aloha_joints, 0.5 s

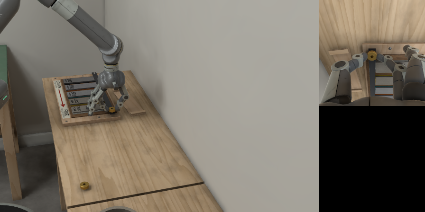R joints -51 39 -33 100 13 57 150, 564 245 55, 0 0 -100, -94 -33 0, 24, tips 0 -24 176, 30 94 176, 0 23 178, -30 96 176. Torso joints 750. Base. Camera 871 -1307 911, -6 88 -47, 100 9 4
[-0.893, 0.687, -0.585, 1.751, 0.225, 0.992, 2.619, 0.16, 0.000, -0.024, 0.176, 0.030, 0.094, 0.176, 0.000, 0.023, 0.178, -0.030, 0.096, 0.176, 0.750, 0.000, 0.000, 0.000]

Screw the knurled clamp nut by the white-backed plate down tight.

[-0.905, 0.690, -0.598, 1.748, 0.225, 0.998, 2.754, 0.18, 0.000, -0.027, 0.176, 0.030, 0.094, 0.176, 0.000, 0.025, 0.178, -0.030, 0.096, 0.176, 0.750, 0.000, 0.000, 0.000]
